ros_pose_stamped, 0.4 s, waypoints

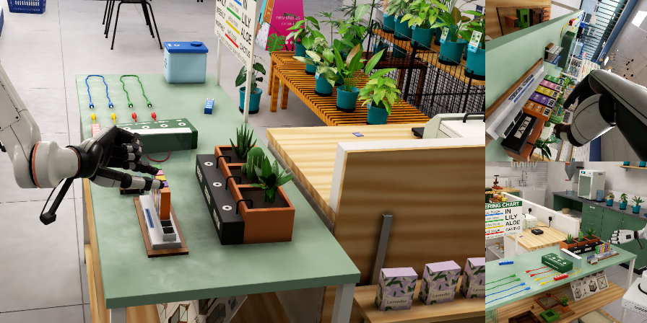R 518 -434 144, 89 -28 -35, 31 95 2, 24, tips 22 35 177, 21 99 178, 9 62 103, -14 57 93, -31 56 84. Base. Camera -80 -1566 773, 54 73 -41, 82 -57 7
pose: {position: {x: 0.5180, y: -0.4335, z: 0.1442}, orientation: {x: 0.135, y: 0.809, z: -0.080, w: 0.566}}
gripper: {position: 0.0238}
thumb: {thumb_x: 0.0216, thumb_y: 0.0352, thumb_z: 0.1769}
index: {index_x: 0.0214, index_y: 0.0987, index_z: 0.1783}
middle: {middle_x: 0.0091, middle_y: 0.0618, middle_z: 0.1034}
ring: {ring_x: -0.0140, ring_y: 0.0574, ring_z: 0.0933}
little: {little_x: -0.0305, little_y: 0.0557, little_z: 0.0843}
base: {forward: 0.0000, left: 0.0000, turn_left: 0.000}

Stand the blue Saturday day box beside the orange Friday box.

pose: {position: {x: 0.5150, y: -0.4329, z: 0.1483}, orientation: {x: 0.135, y: 0.809, z: -0.079, w: 0.566}}
gripper: {position: 0.0236}
thumb: {thumb_x: 0.0216, thumb_y: 0.0348, thumb_z: 0.1760}
index: {index_x: 0.0212, index_y: 0.0981, index_z: 0.1775}
middle: {middle_x: 0.0091, middle_y: 0.0619, middle_z: 0.1053}
ring: {ring_x: -0.0141, ring_y: 0.0575, ring_z: 0.0930}
little: {little_x: -0.0299, little_y: 0.0552, little_z: 0.0844}
base: {forward: 0.0000, left: 0.0002, turn_left: 0.000}
